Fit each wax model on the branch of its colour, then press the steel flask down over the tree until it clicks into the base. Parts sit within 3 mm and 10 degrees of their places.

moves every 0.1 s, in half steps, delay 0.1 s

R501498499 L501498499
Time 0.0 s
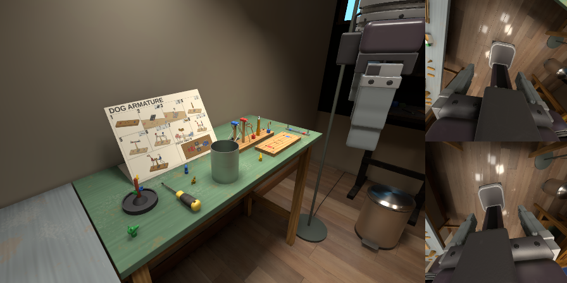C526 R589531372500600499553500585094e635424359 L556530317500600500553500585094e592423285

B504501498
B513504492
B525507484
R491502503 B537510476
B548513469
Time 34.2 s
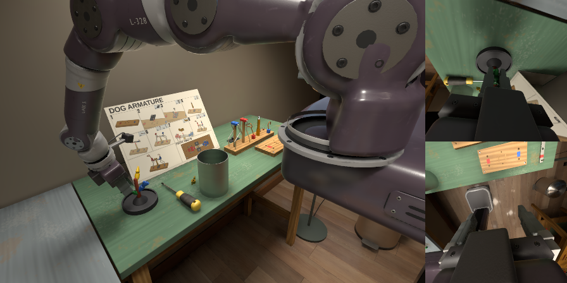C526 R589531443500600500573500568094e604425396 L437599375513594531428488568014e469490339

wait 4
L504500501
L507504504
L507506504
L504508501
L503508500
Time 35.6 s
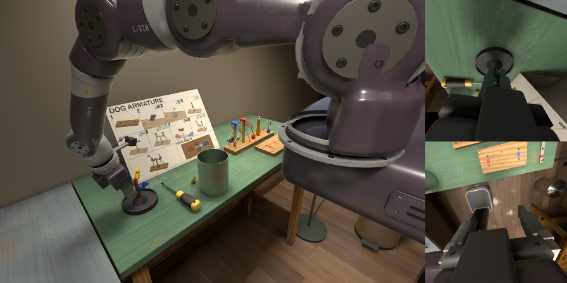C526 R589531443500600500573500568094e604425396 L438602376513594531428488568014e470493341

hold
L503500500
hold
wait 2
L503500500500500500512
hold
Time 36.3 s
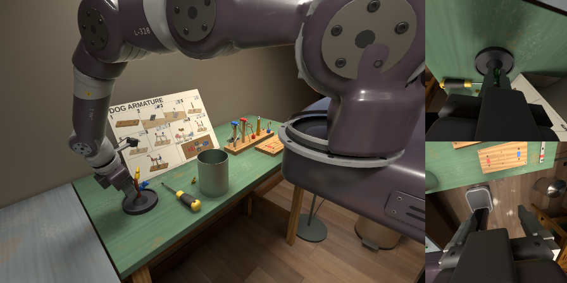C526 R589531443500600500573500568094e604425396 L439603377513594531428488568014e470494341

hold
hold
L499490493
L495478486
L490464479
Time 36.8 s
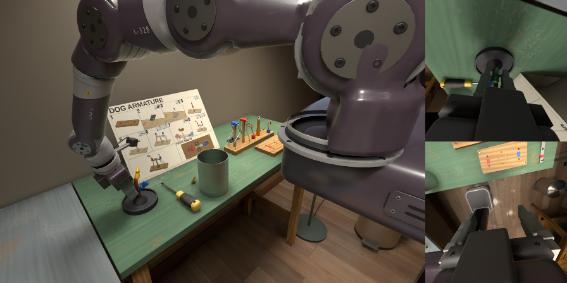C526 R589531444500600500573500568094e604425396 L438602376513594531428488568026e470493341

L489452474497500500500
L503444480496502501500
L527438496493502504500
L551438512490502504534
L569440525487502504500
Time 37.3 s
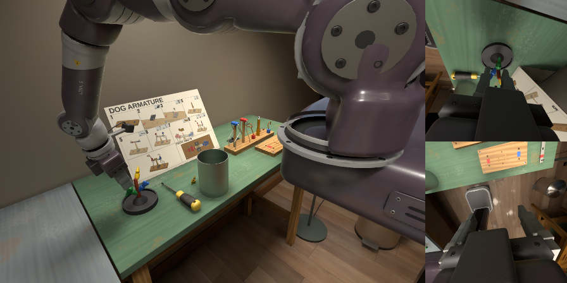C526 R588531443500600500573500568094e604425396 L440589373511596527428489569026e471480339

L582450532487502504500
L589460536489500506500
L593472538490500504500
L594482539489502503500
L593490538489502503500
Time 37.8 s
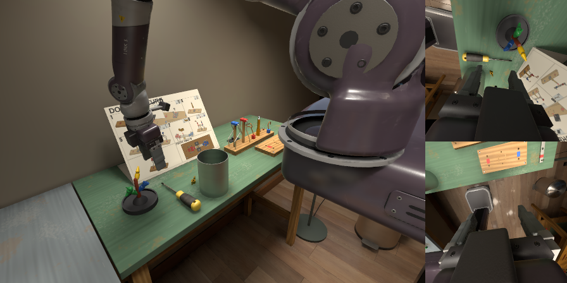C526 R589531444500600500573500568094e604425396 L462578382507598517429493570060e485462349

L594494539489502503500
L594496539489502503500
L593498538490502504500
L592498536490502504500
L586498534490502504500
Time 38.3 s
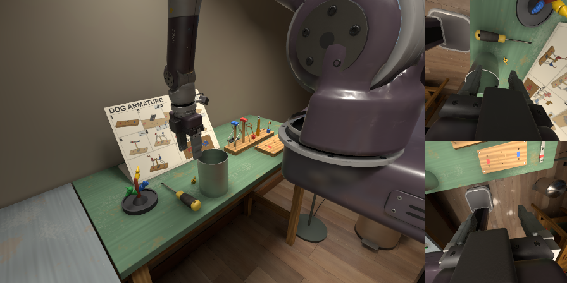C526 R589531444500600500573500568094e604425396 L487577392502600506431497572060e502457362

L569498528491500503500
L546500516494500500500
L525500509497500500500
L513500504
L506498500
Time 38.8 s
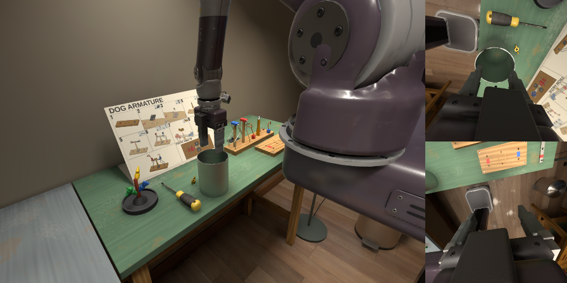C526 R589531444500600500573500568094e604425396 L501577398500600499431500573060e514457369

hold
hold
hold
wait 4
L501510496
L501524496
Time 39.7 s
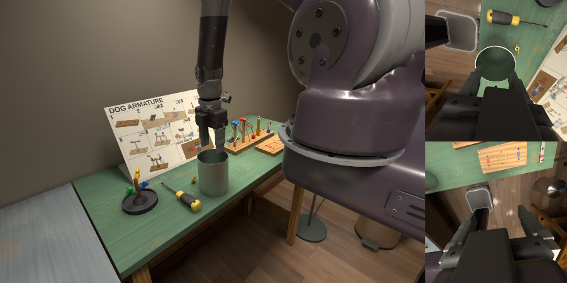C526 R589531444500600500573500568094e604425396 L501577398500600500431500573060e515457369

L501530496
L500530497
L500524497
L501516496
L500508497
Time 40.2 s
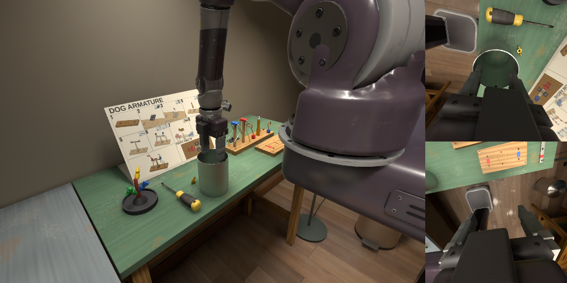C526 R589531444500600500573500568094e604425396 L502584398500600499431501573060e513463372

L500504497500500500517
L500502497
hold
L500502497
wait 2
L500484497
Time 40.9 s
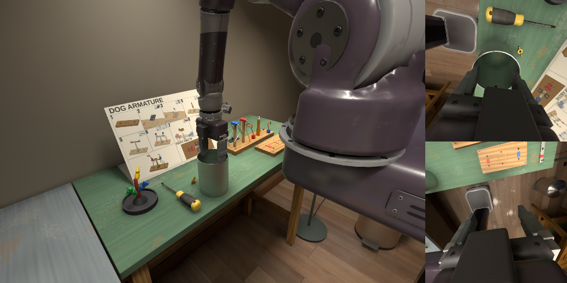C526 R589531444500600500573500568094e604425396 L502586397500600499431500573073e513464372

L500460497
L493430499
L489410494
L480402491
L469404488
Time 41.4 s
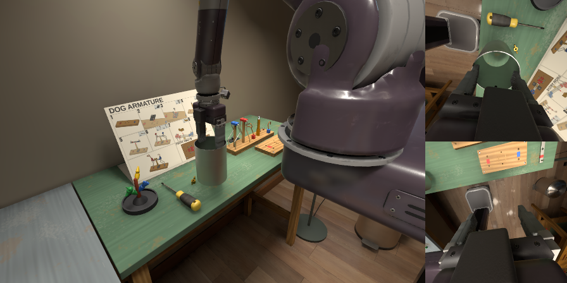C526 R589531444500600500573500568094e604425396 L500571397500600499431501573073e515455367

L449418485
L430434479
L414452475
L404466471
L400476469
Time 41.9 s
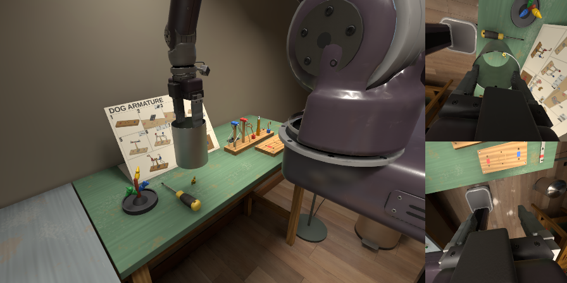C526 R589531444500600500573500568094e604425396 L483554392501600499431501573073e510444355

L397482469
L397488469
L399494468
L401496471
L410496474
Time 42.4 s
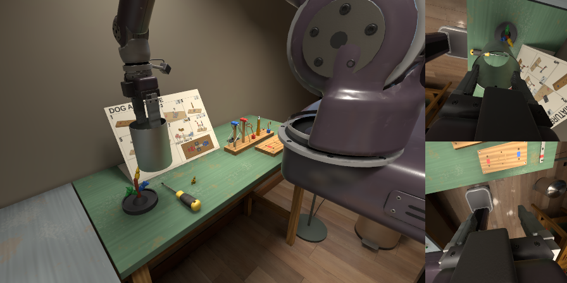C526 R589531444500600500573500568094e604425396 L456551385501600499431501573073e497449350

L434494478
L459494487
L479496493
L490494496
hold
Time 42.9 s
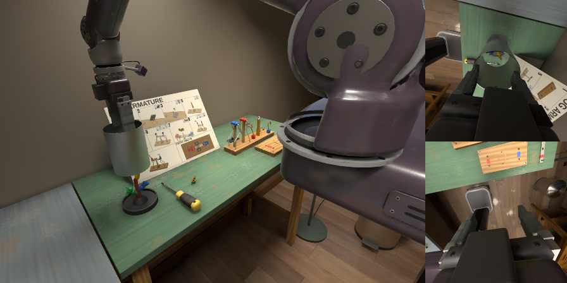C526 R588531443500600500573500568094e604425396 L442552381501600499431501573073e489455347

hold
hold
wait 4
L501514499
L501532499
L503546497
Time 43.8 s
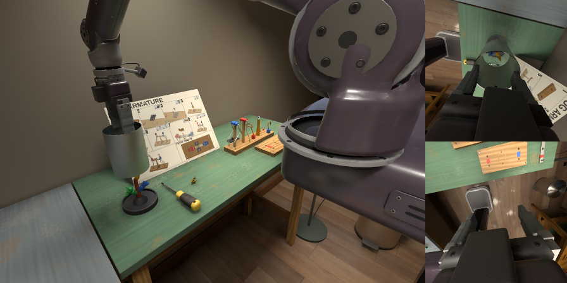C526 R589531444500600500573500568094e604425396 L442554381501600499431501572073e488456348

L503550497
L503554497
L501552499
L504552499497500503500
L506548500496500504500
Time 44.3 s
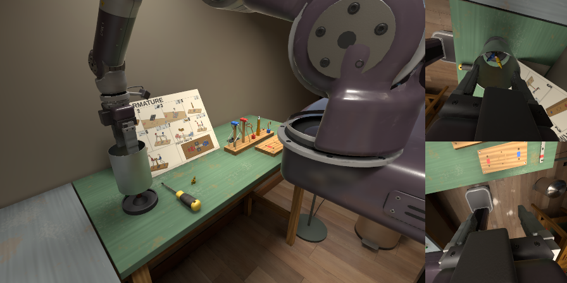C526 R588531444500600500573500568094e604425396 L442569381500600499431501572073e484464350

L507540501496500504500
L506528503497500506500
L506520500
L504514501499500501500
L503508500
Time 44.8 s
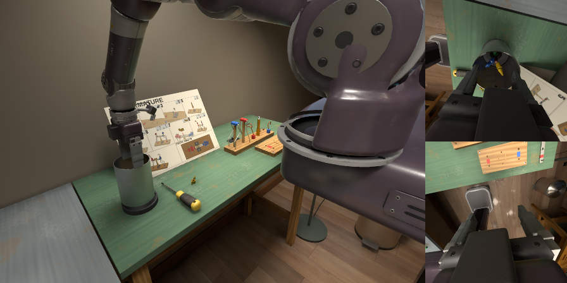C526 R589531444500600500573500568094e604425396 L443579382496600496431500572073e483471354

L503502500
hold
hold
L503494497
hold
hold
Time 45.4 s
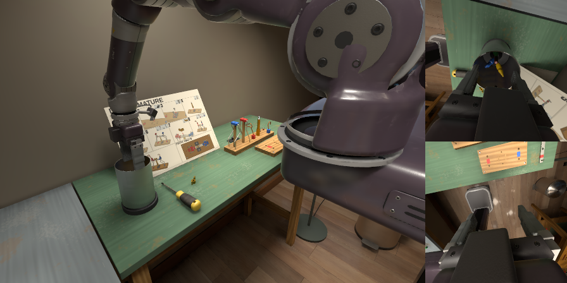C526 R589531444500600500573500568094e604425396 L443581382497600496431501572073e483473355

hold
hold
L501500499499500501513
L501502499
L501502499
L503500500
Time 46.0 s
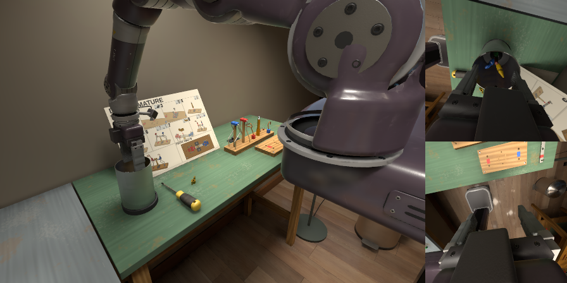C526 R589531444500600500573500568094e604425396 L443582382496600495431501572074e483474355

L504498499503502500500
L504498499503502497500
L500498497504500496500
L497500494504500496500
L496500493504500496500
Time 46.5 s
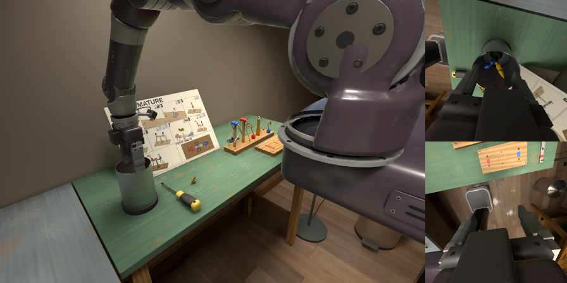C526 R589531444500600500573500568094e604425396 L443583382498600498431500573074e482474354

L497500494503500497500
L499502496
L501504496
L503508497
L501514499
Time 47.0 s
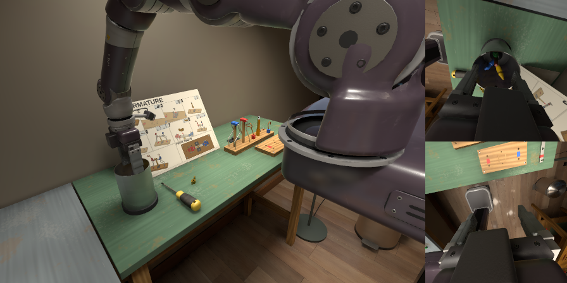C526 R589531443500600500573500568094e604425396 L442584381500600500432500573075e481476353

L501518499
L500522497
L501524496
L501526496
hold
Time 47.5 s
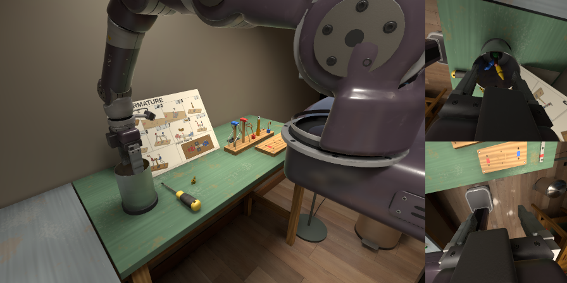C526 R589531443500600500573500568094e604425397 L442584381500600499432500573075e481477353

hold
L501520499
L501512499500500500503
L500506497
L501500499
L501496499
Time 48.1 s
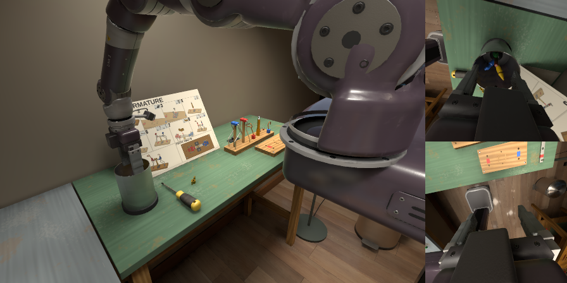C526 R589531443500600500573500568094e604426396 L442584381500600500432501573073e481476353

L501492499
L503488497
L503486497
hold
hold
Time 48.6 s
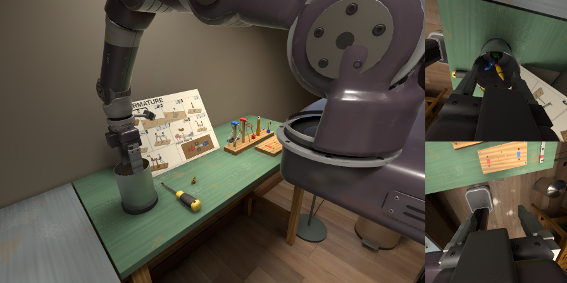C526 R588531444500600500573500568094e604425396 L442583381501600499432501573073e481475353

L501494499
hold
hold
hold
hold
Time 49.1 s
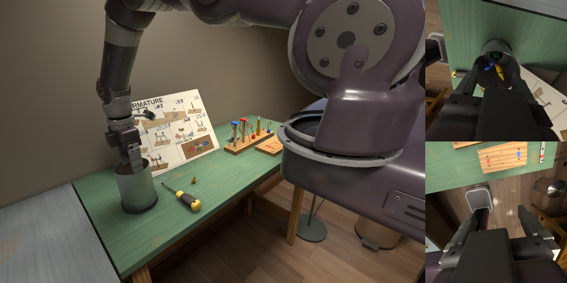C526 R588531444500600500573500568094e604425396 L442583381500600499432501573073e481475353

L503496497
L503500497
L501502499
hold
L503498500
hold
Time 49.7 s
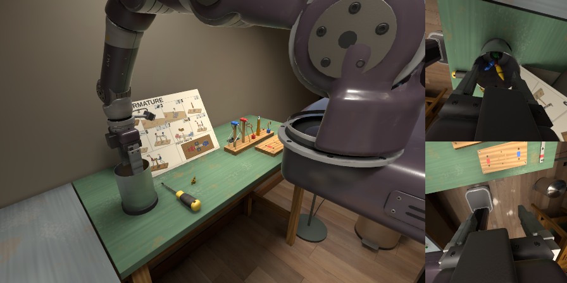C526 R589531443500600500573500568094e604425396 L442584381500600499432501573073e481476353

L501498499500500500490
hold
hold
hold
L501492499
L501478499
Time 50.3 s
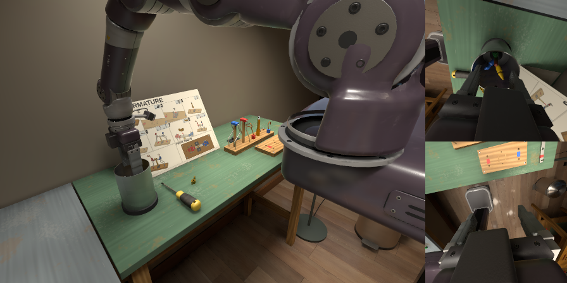C526 R589531444500600500573500568094e604425396 L442584381500600499432501573063e481476353

L503460497
L506444497
L506434494500500500531
L509432492
L511434489
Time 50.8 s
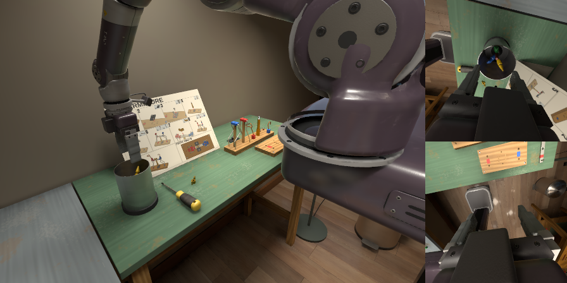C526 R589531444500600500573500568094e604425396 L443571381500600500432500573084e484467351

L514436486
L513444485
L510458487
L507474493
hold
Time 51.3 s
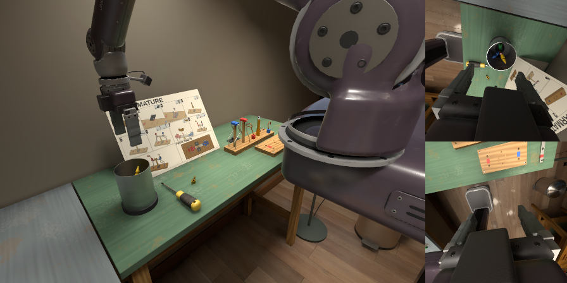C526 R589531443500600500573500568094e604425396 L446557378500600500432500573094e489455347

hold
hold
hold
hold
hold
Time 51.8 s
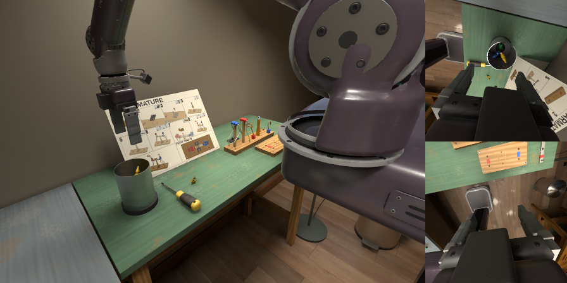C526 R589531444500600500573500568094e604425396 L446556378500600499432501573094e489454346

hold
hold
hold
hold
hold
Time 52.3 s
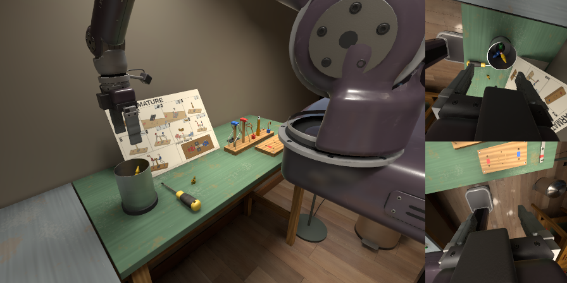C526 R589531444500600500573500568094e604425396 L446556378500600499432501573094e489454346

done
